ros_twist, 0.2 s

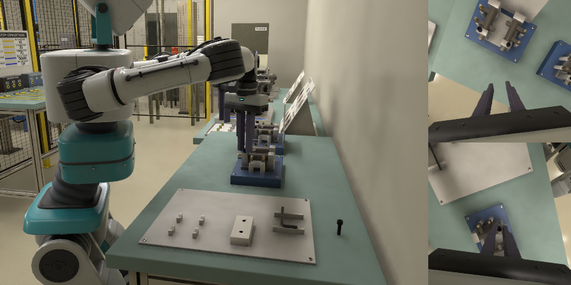R 473 -18 952, 0 0 -100, -65 76 0, 18. L 471 295 975, 0 0 -100, 24 -97 0, 34. Base. Camera 194 -1075 1282, 16 95 -28, 99 -17 0

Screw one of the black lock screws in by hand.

right_twist: {linear: {x: 0.000, y: 0.000, z: 0.002}, angular: {x: 0.00, y: -0.01, z: 2.15}}
right_gripper: {position: 0.018}
left_twist: {linear: {x: 0.000, y: 0.000, z: 0.000}, angular: {x: 0.00, y: 0.00, z: 0.00}}
left_gripper: {position: 0.034}
cmd_vel: {linear: {x: 0.000, y: 0.000}, angular: {z: 0.00}}
